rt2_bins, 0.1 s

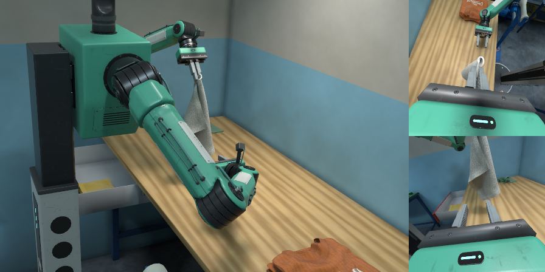R 418 -106 999, -1 100 -9, 100 1 0, 44. L 450 123 1238, -1 -67 -74, -100 1 0, 6. Base. Camera -349 -1418 1696, 45 81 -37, 89 -46 6

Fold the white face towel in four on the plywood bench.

0 136 133 131 130 128 139 157 128 128 128 128 128 128 239 128 128 128
